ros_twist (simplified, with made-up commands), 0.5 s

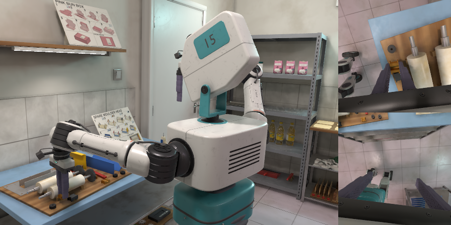R 385 -215 465, 0 0 -100, 0 -100 0, 128. L 601 315 58, 1 0 -100, 99 13 1, 25. Base. Camera -497 702 635, 73 -65 -19, -66 -75 3

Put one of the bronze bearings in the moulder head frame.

right_twist: {linear: {x: 0.000, y: 0.000, z: 0.000}, angular: {x: 0.00, y: 0.00, z: 0.00}}
right_gripper: {position: 0.128}
left_twist: {linear: {x: -0.015, y: -0.185, z: 0.066}, angular: {x: 0.00, y: 0.01, z: -0.64}}
left_gripper: {position: 0.000}
cmd_vel: {linear: {x: 0.000, y: 0.000}, angular: {z: 0.000}}
